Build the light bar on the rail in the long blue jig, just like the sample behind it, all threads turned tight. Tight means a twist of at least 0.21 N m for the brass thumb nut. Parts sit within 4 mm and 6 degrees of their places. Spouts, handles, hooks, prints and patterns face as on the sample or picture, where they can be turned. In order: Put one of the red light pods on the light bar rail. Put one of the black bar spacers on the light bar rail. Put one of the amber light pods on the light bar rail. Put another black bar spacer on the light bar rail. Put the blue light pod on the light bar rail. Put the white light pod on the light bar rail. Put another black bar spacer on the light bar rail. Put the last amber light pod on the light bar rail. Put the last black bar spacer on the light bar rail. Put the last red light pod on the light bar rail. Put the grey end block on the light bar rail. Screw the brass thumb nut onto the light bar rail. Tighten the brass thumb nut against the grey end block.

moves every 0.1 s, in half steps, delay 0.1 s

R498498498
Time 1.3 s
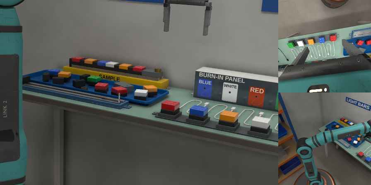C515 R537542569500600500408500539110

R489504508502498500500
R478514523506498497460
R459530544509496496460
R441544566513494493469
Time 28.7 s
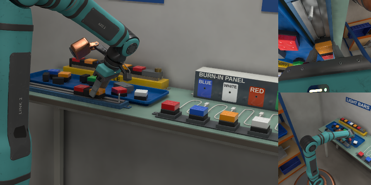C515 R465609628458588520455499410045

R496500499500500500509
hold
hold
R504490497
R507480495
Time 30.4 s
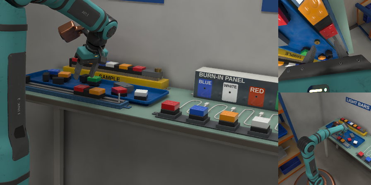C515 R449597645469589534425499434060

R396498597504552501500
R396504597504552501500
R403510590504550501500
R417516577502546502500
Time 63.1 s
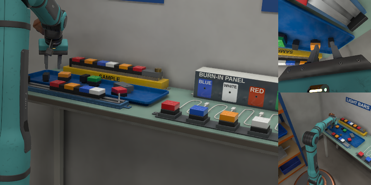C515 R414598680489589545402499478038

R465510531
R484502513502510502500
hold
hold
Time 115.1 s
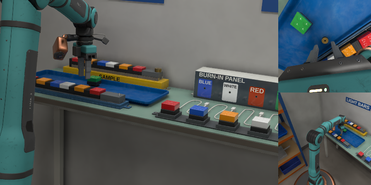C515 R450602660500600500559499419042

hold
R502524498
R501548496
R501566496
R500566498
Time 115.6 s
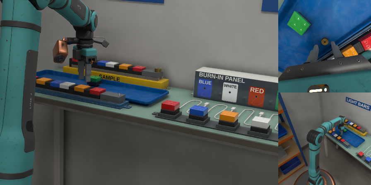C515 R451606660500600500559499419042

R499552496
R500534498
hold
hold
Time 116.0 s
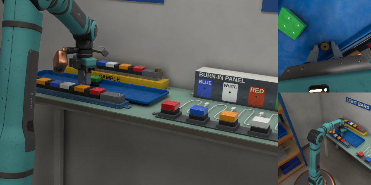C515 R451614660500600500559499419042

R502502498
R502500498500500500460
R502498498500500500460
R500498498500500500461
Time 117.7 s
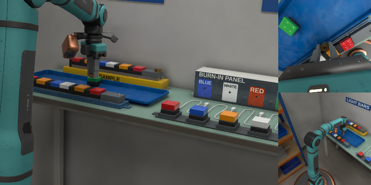C515 R462597647500600500564500423027

R593474387500486498500
R595478387500488498500
R593484389498488498500
R581492401498488498500
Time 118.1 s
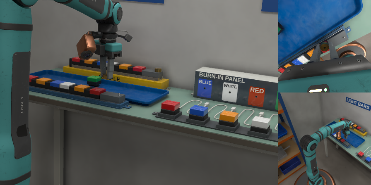C515 R476594630500600500570500428027

R566500420498488498500
R543500447
hold
hold
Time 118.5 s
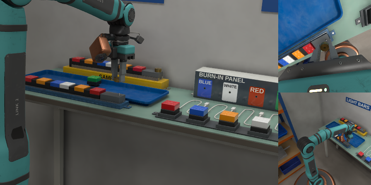C515 R486594618500600500574500432027

hold
R499498496
hold
hold
hold
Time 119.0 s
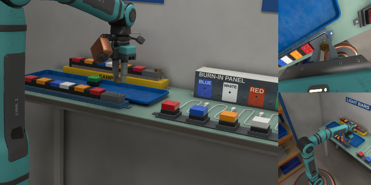C515 R487594618501600499574499433027

R500520500
R502542500
R502552500
R500548498
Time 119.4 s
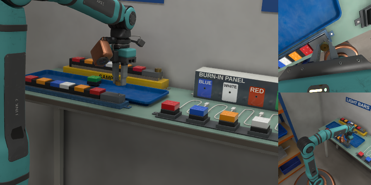C515 R487597618501600499574499433027

R500534498
R500524498
R500518498
R500512498500508500500
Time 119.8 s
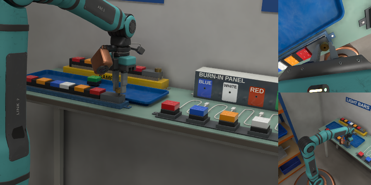C515 R487603618501600499574499433027

R498506498502546500500
R500502498502590500500
R500500498502626500500
R500498498500644502500
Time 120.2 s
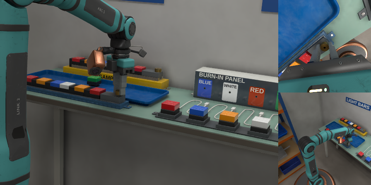C515 R487605618501600500553499415027

R500498498502650502500
R498498498502652502500
R498498498502652500500
R498498498502654500500
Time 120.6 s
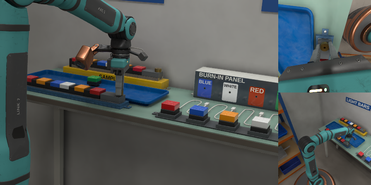C515 R487605618500600499476499403027

R498498498502654500500
R498498498502654500500
R498498498502654500500
R498498498502654500500
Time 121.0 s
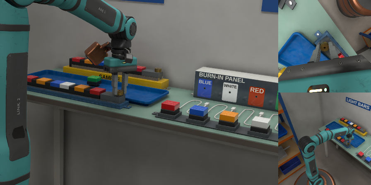C515 R487605618499600499412499452027

R498498498502654500500
R498498498502652498500
R498498498500652498500
R498498498500654498500
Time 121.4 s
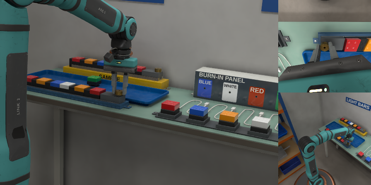C515 R487605618499600500405499533027

R498498498500654500500
R498498498500654498500
R500498498500654498500
R500498498500654498500
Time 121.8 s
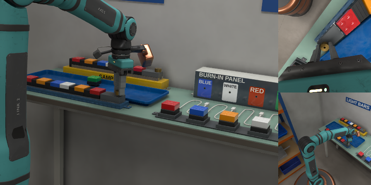C515 R487605618499600500460499592027

R500498498500654500500
R500498498500652500500
R500498498500652500500
R500498498500652500500
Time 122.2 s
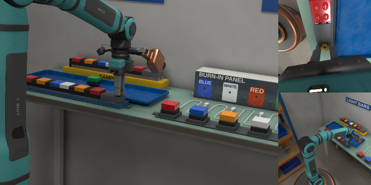C515 R487605618500600500541500591027

R500498498500654500500
R500498498500654500500
R500498498500654500500
R500498498500646500500
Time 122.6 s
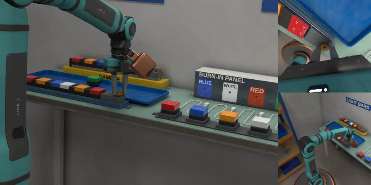C515 R487605618500600500595500532027

R500498498500608500500
hold
hold
hold
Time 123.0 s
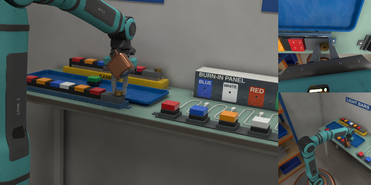C515 R487605618500600500598500479027

hold
hold
R500498498500504500510
R500498498500498500509
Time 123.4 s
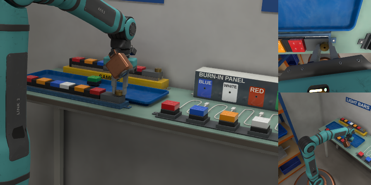C515 R487605618500600500597500475027

R500498498500458500500
R498498498500412500500
R498498498500374500500
R498498498500356500500
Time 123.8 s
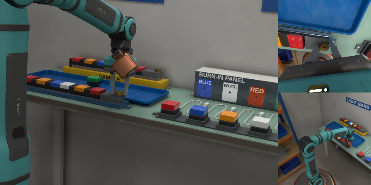C515 R487605618500600500600500500036

R500496498500348500500
R500496500500346500500
R500498500502346498500
R498498498502346500500
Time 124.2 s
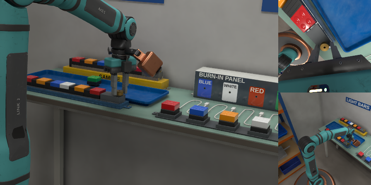C515 R487605618500600500569501572036

R498498498502346500500
R500498498500346500500
R500498498500346500500
R500498498500346500500
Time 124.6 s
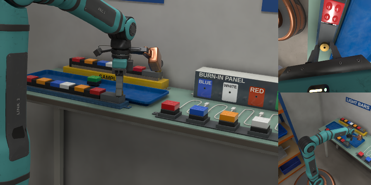C515 R487605618500600500493500600036

R500496498502346500500
R500496498502346500500
R500498498500346500500
R498498498500346500500
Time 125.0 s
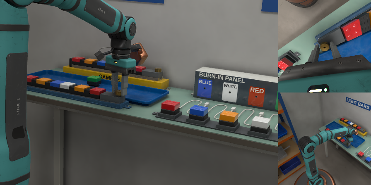C515 R487605618500600500421500562036

R498498498500346500500
R498498498500346500500
R500498498500346500500
R500498498498346500500
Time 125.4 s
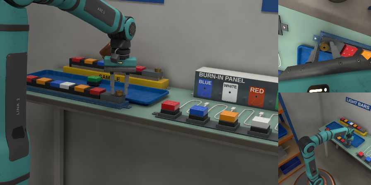C515 R487605618500600500401500484036

R500498498498346500500
R500498498498346500500
R500498500498346502500
R500498500498346500500
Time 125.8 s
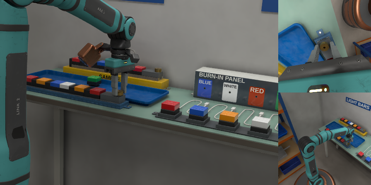C515 R487605617500600500446500416036

R500498500498346500500
R500498498500346500500
R500498498498346500500
R500498498498352500479
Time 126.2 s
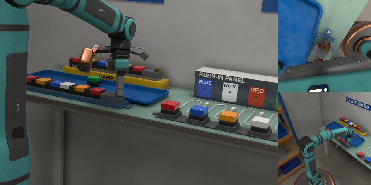C515 R487605618500600500526500403036

R500498498498388500500
R498498498500438500500
R498498498500514500500
R498498498500578500500
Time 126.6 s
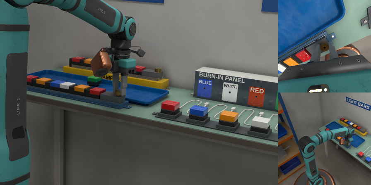C515 R487605618500600500573500432027

R498498498500624500500
R498498498500644500500
R498498498500650500500
R498498498500652500500
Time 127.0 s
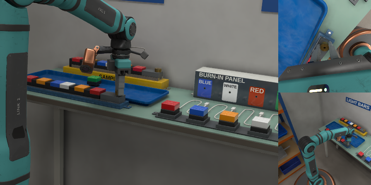C515 R487605618500600499520499402027

R498498498500654500500
R498498498502656500500
R498498498502656500500
R498498498502654500500
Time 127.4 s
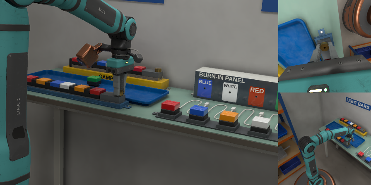C515 R487605618500600499441499419027

R498498498502654500500
R498498498502654500500
R498498498500656500500
R498498498500656500500
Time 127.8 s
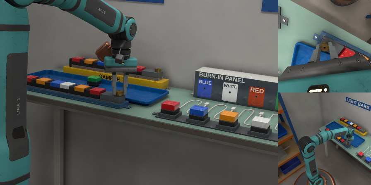C515 R487605618499600500402499479027

R498498498500654500500
R498498498502654498500
R500498498500654498500
R500498498500656498500
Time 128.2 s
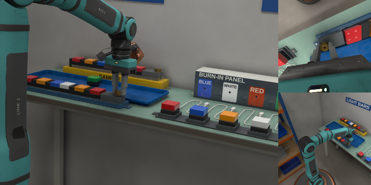C515 R487605618499600500425499566027

R500498498500656500500
R500498498500654500500
R500498498500654500500
R500498498500654500500
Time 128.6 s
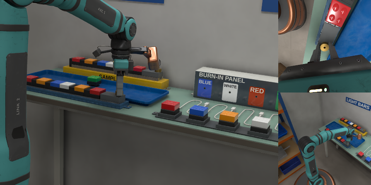C515 R487605618500600500499500600027

R500498498500654500500
R500498498500656500500
R500498498500656500500
R500498498500656500500
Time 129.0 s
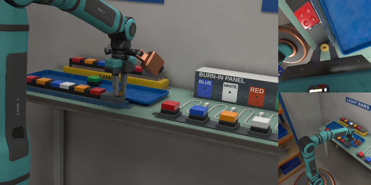C515 R487605618500600500574500568027

R500498498500654500500
R500498498500646500500
R500498498500608500500
R500498498500564500500
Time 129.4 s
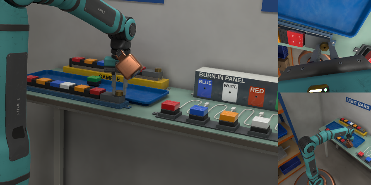C515 R487605618500600500600500493027

hold
hold
hold
hold
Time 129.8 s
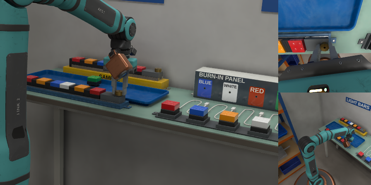C515 R487605618500600500597500474027

R500498498500502500510
R500498498500496500500
R500498498500458500500
R498496498500412500500
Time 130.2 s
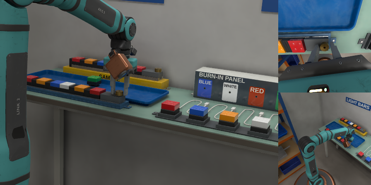C515 R487605618500600500597500475037

R498496498500374500500
R498496498500356500500
R500498500500348498500
R500498500500346498500
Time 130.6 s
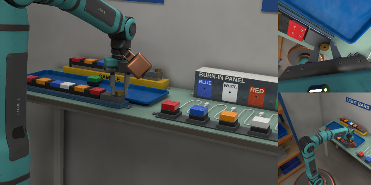C515 R487605618500600500592500538037

R500498498500346498500
R498498498500346500500
R498498498500346500500
R498498498500346500500
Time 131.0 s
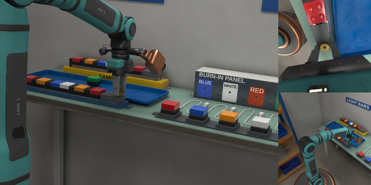C515 R487605618500600500544500590037

R500498498502346500500
R500498498502346500500
R500498498500346500500
R500498498500346500500
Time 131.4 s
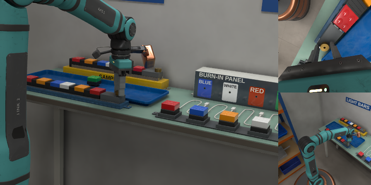C515 R487605618500600500453500588037

R500498498500346500500
R500498498500346502500
R500496498500346502500
R500498498500346500500
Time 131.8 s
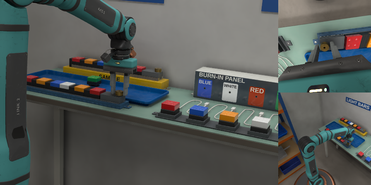C515 R487605618500600500403500525037

R500498498500346500500
R498498498500346500500
R498498498498346500500
R500498500498346500500
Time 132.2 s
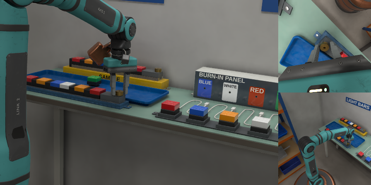C515 R487605618500600500416500445037

R500498500498346500500
R500498500498346500500
R500498498498346500500
R500496498500346500500
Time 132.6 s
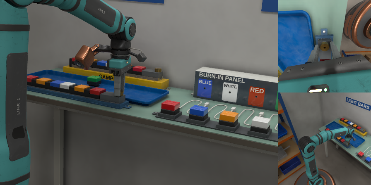C515 R487605618500600500484500401037

R500496498500346500500
R500496498500352500478
R498498498498388500500
R498498498498438498500
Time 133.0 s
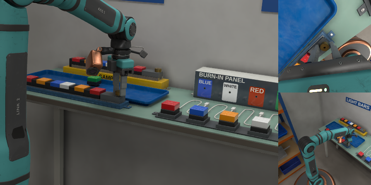C515 R487605618500600500561500421028

R498498498500512498500
R500498498500578500500
R500498498500622500500
R500498498500644500500
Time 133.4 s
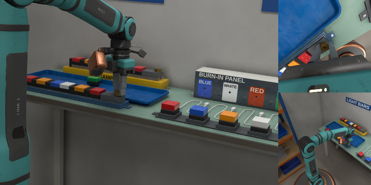C515 R487605618500600500556500417027

R498498498500652500500
R498498498500654500500
R498500498500654500500
R498500498502654500500
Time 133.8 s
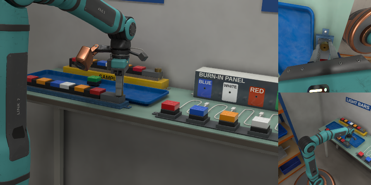C515 R487605618500600499489499401027

R498498498502654500500
R498498498502654500500
R498498498502654500500
R498498498502656500500
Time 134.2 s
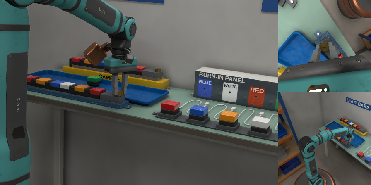C515 R487605618500600499414499450027

R498500498502656500500
R498500498502656500500
R498498498502654500500
R498498498502654500500
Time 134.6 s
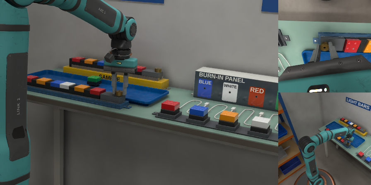C515 R487605618499600500402499520027

R498498498500654500500
R498498498500654500500
R498498498500656500500
R498500498500656500500
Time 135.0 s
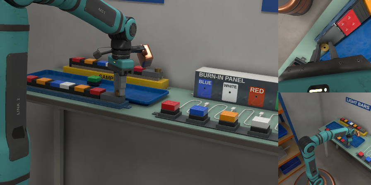C515 R487605618499600500458499591027

R498498498500656500500
R498498498500654500500
R498498498500654500500
R498498498500654500500
